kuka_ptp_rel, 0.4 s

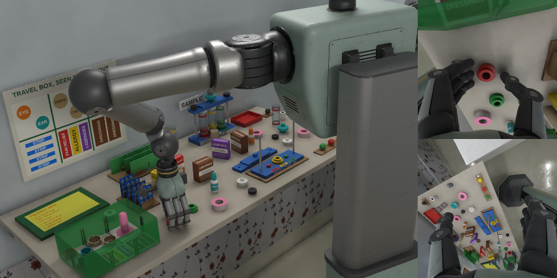R joints 139 53 -132 123 -75 23 -27, 443 -298 1210, 0 1 -100, -100 1 0, 126, tips 0 -75 145, 23 74 147, 0 74 147, -23 74 147. L joints 88 84 -130 127 -54 -24 -50, 278 390 923, 0 0 -100, 100 9 0, 48, tips 0 34 145, 23 -32 146, 0 -33 146, -23 -32 146. Torso joints 897. Base. Camera -948 741 1759, 84 -33 -42, -39 -92 -6

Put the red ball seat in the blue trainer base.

R: PTP_REL {A1 0.06, A2 0.10, A3 -0.02, A4 0.07, A5 -0.03, A6 -0.02, A7 -0.02}
L: PTP_REL {A1 -0.01, A2 0.02, A3 0.01, A4 0.08, A5 -0.02, A6 -0.07, A7 0.05}
L: GRIP(43.6)
L: SET_thumb({thumb_x 0.0, thumb_y -4.3, thumb_z -0.1})
L: SET_index({index_x 0.0, index_y 4.1, index_z -0.1})
L: SET_middle({middle_x 0.0, middle_y 4.3, middle_z 0.0})
L: SET_ring({ring_x 0.0, ring_y 4.1, ring_z -0.1})
